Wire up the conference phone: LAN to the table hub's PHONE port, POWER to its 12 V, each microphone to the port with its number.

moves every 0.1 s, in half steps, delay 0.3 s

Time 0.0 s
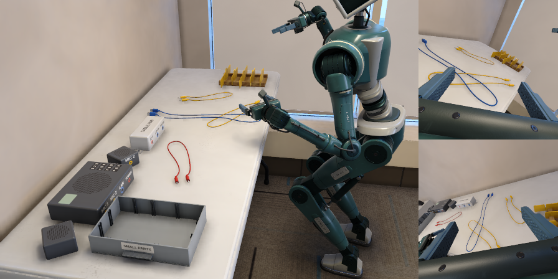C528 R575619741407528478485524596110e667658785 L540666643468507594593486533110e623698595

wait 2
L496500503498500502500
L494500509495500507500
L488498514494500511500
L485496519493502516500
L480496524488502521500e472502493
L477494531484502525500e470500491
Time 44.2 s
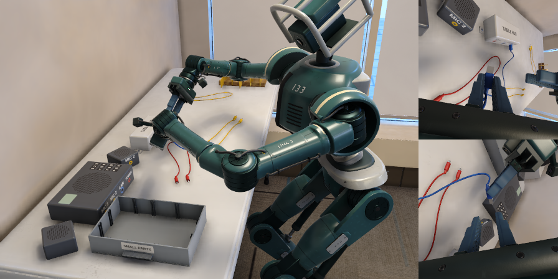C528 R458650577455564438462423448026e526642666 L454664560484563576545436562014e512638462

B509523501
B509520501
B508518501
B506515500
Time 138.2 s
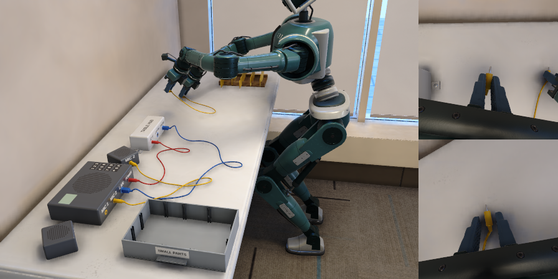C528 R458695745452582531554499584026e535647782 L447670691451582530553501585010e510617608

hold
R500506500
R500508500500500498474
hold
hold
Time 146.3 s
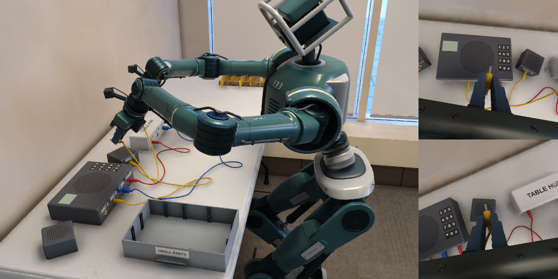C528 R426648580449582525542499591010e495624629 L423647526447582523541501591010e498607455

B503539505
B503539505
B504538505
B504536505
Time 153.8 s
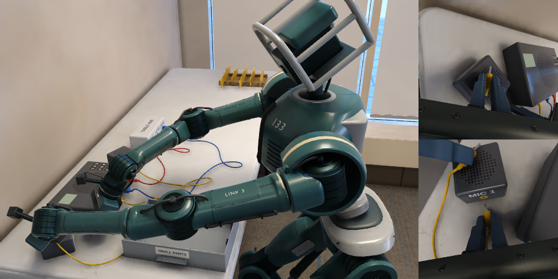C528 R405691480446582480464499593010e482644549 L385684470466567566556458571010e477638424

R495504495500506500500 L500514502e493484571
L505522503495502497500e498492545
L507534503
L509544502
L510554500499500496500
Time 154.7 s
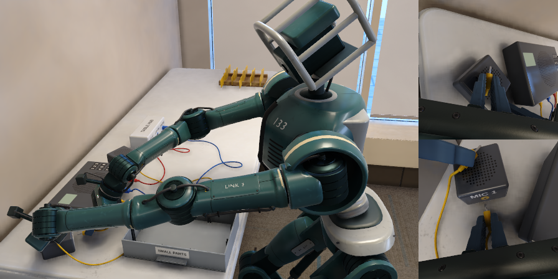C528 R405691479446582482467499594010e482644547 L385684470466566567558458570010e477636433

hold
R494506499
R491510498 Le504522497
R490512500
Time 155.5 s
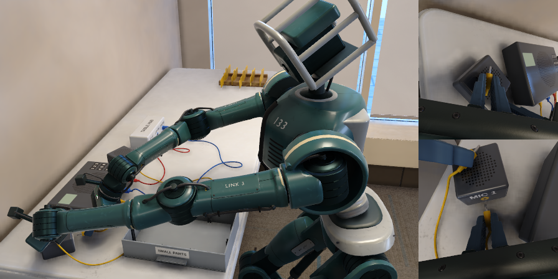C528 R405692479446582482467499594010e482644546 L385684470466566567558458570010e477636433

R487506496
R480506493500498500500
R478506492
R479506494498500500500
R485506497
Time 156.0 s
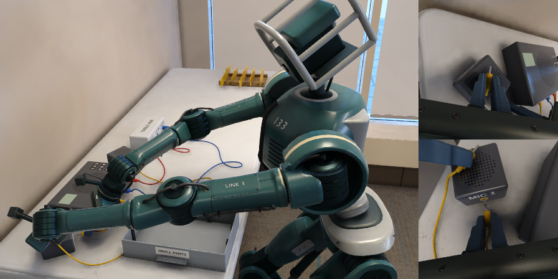C528 R403692479446582482467499594010e482644544 L385684470466566567558458570010e477636433

hold
hold
hold
R485506497
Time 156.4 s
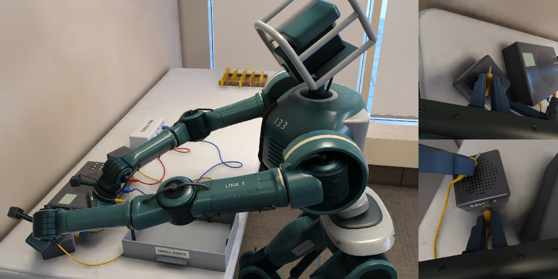C528 R401692478446582481467499594010e482644542 L385684470466566567558458570010e477636433

R479506494
R476506492
R474506493
R477506494
hold
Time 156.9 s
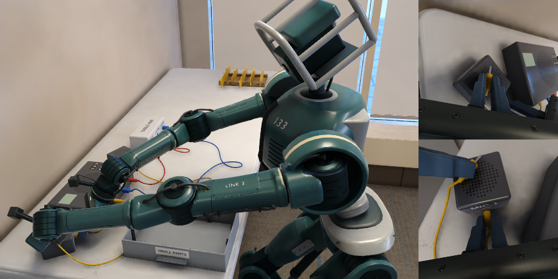C528 R400692478446582482467499594010e482643539 L385684470466566567558458570010e477636433

R490506500
R496506501498500502500
R498506502500500500500
hold
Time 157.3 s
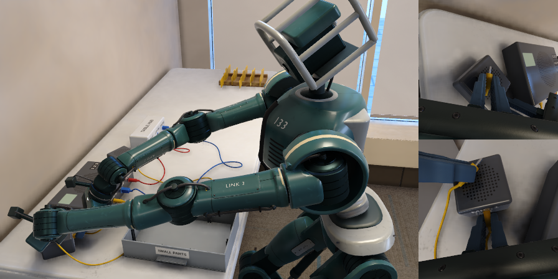C528 R399692477446582482467500594010e482643539 L385684470465566567558459570010e477636433

R498506500
hold
R498506500500500498515 L508552501e503522493
L508538499e505524458
R498502502 L509518496
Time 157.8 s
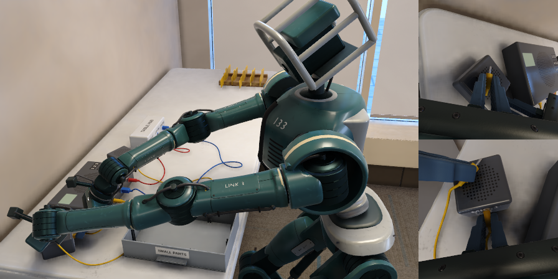C528 R399692477446582481467499594010e482643539 L385684470466566567557458570010e477636433

R500486502 L517494495
R507464503 L529470493
R513444506 L536440495498500500500
R516434511 L546428496
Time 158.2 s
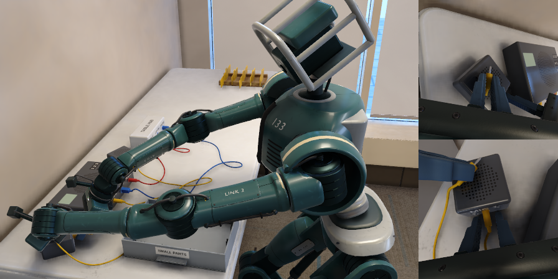C528 R399691478446582481467500594025e482643541 L386684470468568566556458571010e478638420

R513436524500496500500 L551422501496496501500
R498458553500486500500 L546416516491490504500
R482478577498480502500 L545420536485486505500
R475496586498476502500 L553448555483484505500
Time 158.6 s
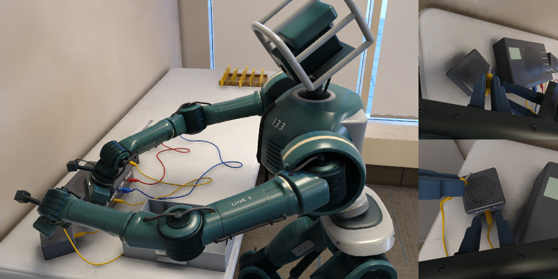C528 R402677480446582481465500594025e481637548 L396670469466569564555460573010e482632401

R472504589498474500500 L563476568481482506500
R472508589498476500500 L568502571481482506500
R472506589498476502500 L566526569483482505500e488474533
R471506587498476500500 L556556559482480503500e482498544
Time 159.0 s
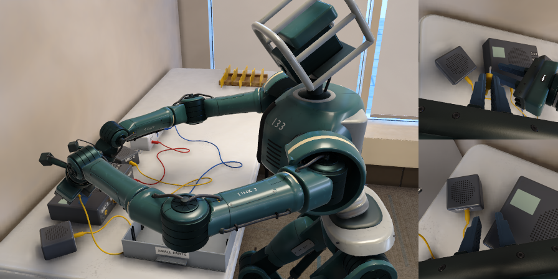C528 R398674499449581471450500586025e483637563 L407657480455575549547473584010e484618398

R477506571498480500500 L543578547482480501500e479510553
R487504539498488502500 L535594536482482501500
L530600529482482503500
L527604527484482501500
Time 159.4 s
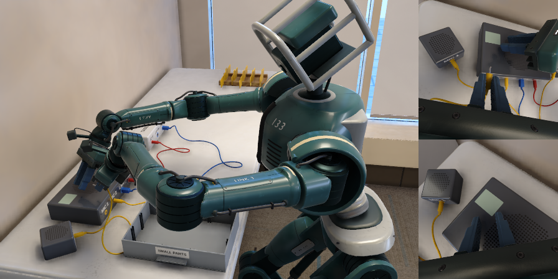C528 R392675517454580461436501577025e485638570 L420668493447579531536487593010e480616407

L522586522486486501500
L512546512
L505512503498498500500
hold
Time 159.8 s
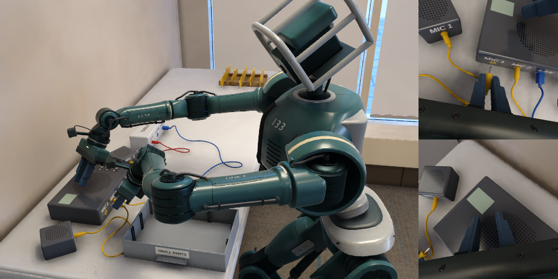C528 R391675518454580460434500576025e485638570 L426687498443581516525498597010e477622417

hold
hold
hold
R502498500
R504496501
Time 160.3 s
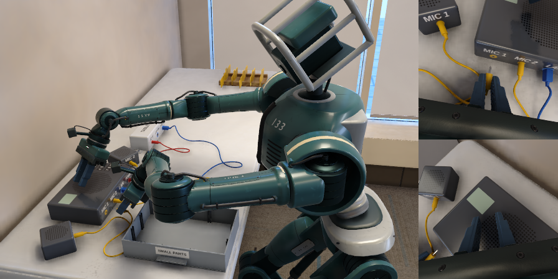C528 R391675518454580460435500576025e485638570 L427690499442581513523500597010e476625421

hold
R502500502
hold
hold
R516506501 L485516505
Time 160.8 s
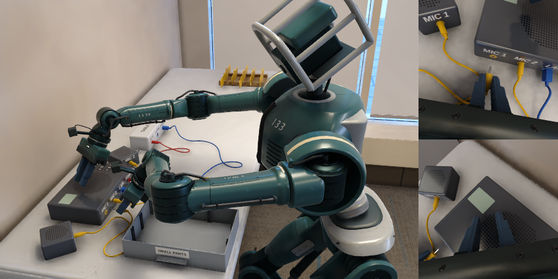C528 R392675518454580460434500576025e485638571 L427690499442581513523500597010e476625421

R533514500502502500500 L471528509
R525524502 L479522508
R508530501
R502532500
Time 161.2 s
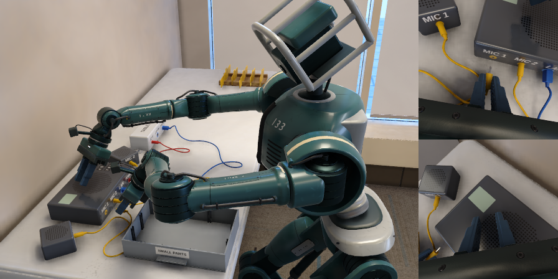C528 R393675518454580460435500576025e486639573 L425691499442581513523500597010e476626422

R504530501
R506534501
R509544502
R509548502
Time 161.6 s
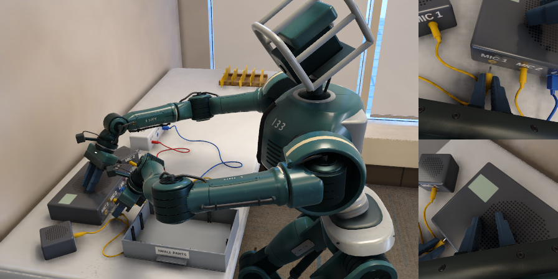C528 R397680518453579461435499576025e488642576 L423694500442581514523500597010e476628424

hold
hold
hold
hold
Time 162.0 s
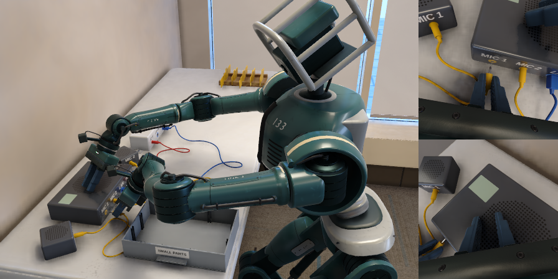C528 R397680518451577459435499576025e489643577 L423694500442580514523500597010e476628424

L496504501
hold
L496504501
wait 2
L491504504
L483504505
L481504506500500500500
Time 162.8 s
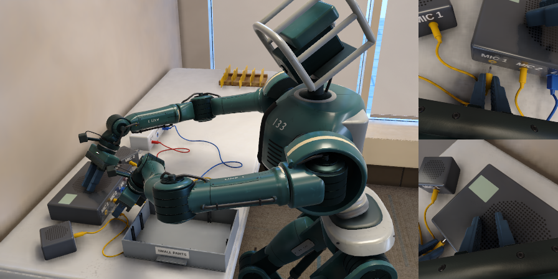C528 R397680518451577459435500576025e489643577 L423694500442580514523500597010e476628424

L481502506
L487502505
hold
hold
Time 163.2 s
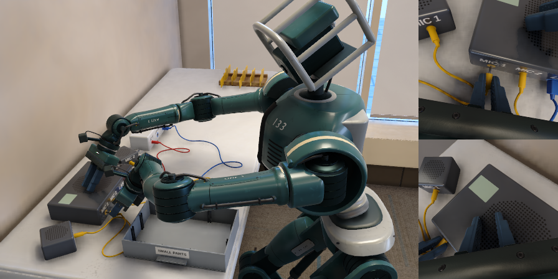C528 R397680518451577459435500576025e489643577 L420694501442580514523501597010e476629426

L486502503
L478500504500500502500
L476500504
L474500505503500504500e499496508
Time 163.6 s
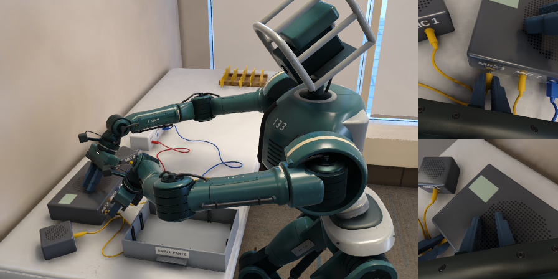C528 R397680518451577459435500576025e489643577 L419694502443581513523501597010e476629426

R508548501506498491500
hold
L492502501500500502500
L498502500
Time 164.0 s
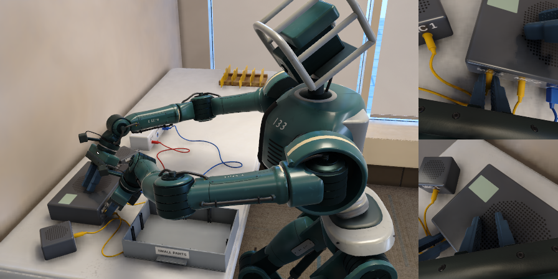C528 R397680518451577459436500576025e489643577 L417694502443581513523500597010e476629428

L500502500
R509548502
hold
hold
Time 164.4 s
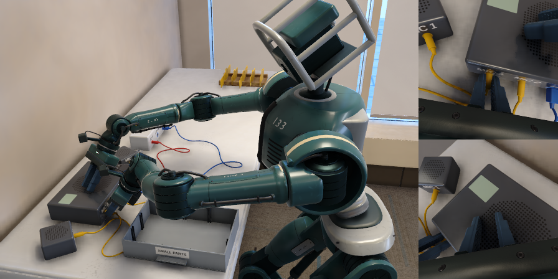C528 R397680518452577459435500576025e489643577 L417694502442580514523500597010e476628428

L500502500500500498516
hold
hold
hold
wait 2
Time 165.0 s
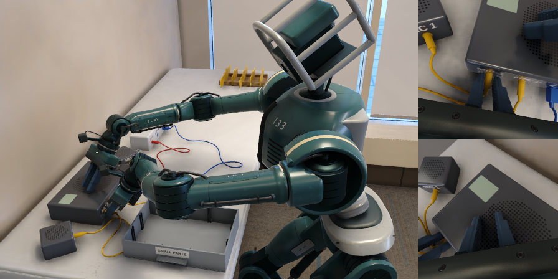C528 R397680518451577459435500576025e489643577 L417694502442581514524500597020e476628428

R508536501 L500490500
R506512501 L506466499
R504486501 L517442495
R502458500 L529424491
R504430501 L548434483500500500486
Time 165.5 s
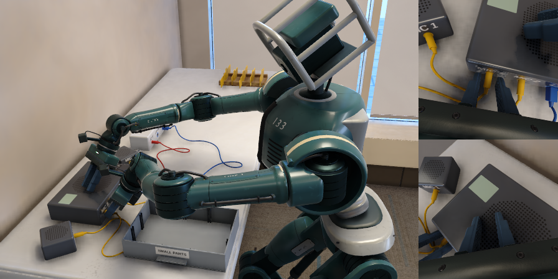C528 R397680518452578459435500576025e489643577 L418693502442581514523500597026e476628427

R516422509500500500500 L568468469500498500500e508466456
R536428520500500500540 L580500459
R562444529500500500540 L585516454500498498500
R576456537500500500538 L587524453500496498500
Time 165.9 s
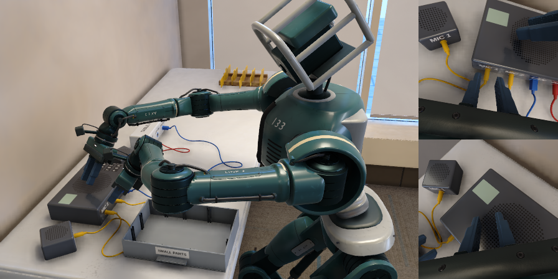C528 R398670519454580461435500576025e488636578 L426678499442580514523500597016e477618418

R581462540 L585528454500496498500
R581464540 L566522463
R580464538 L531512482
R562472529
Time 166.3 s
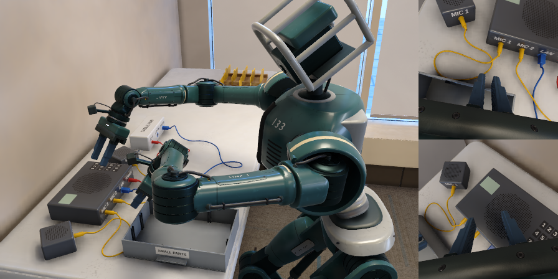C528 R410659524454580461435500576049e494634589 L442680490442581513521500598012e479618410

R529488515
hold
R500502498 L500502500
hold
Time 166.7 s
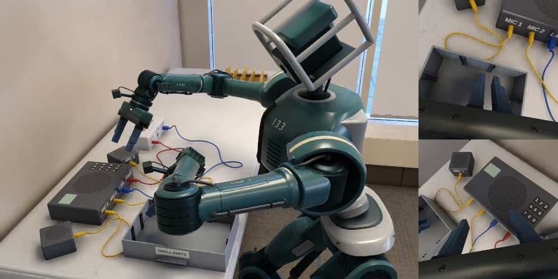C528 R426651532454580461435500576069e504632602 L451683485443581512520500598012e480619405

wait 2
L502500500
L504500499
L502500500
hold
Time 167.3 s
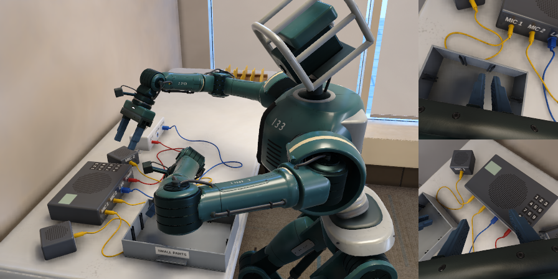C528 R427651533455580461435500576069e504631602 L451683485443581512521500598012e480619405

hold
L488518488500502500500
L476536478500506500500e508510476
L469538477500506500500
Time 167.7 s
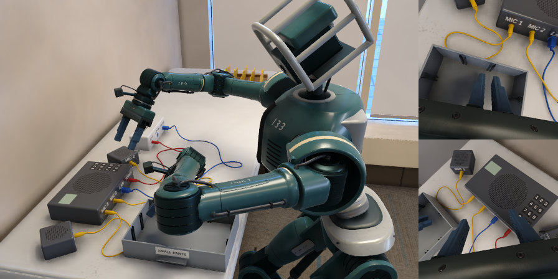C528 R427651533455580461435500576069e504631602 L451683485443581512520500598012e480619405

L467528486500504500500
L467518496
L464506503
L461500507
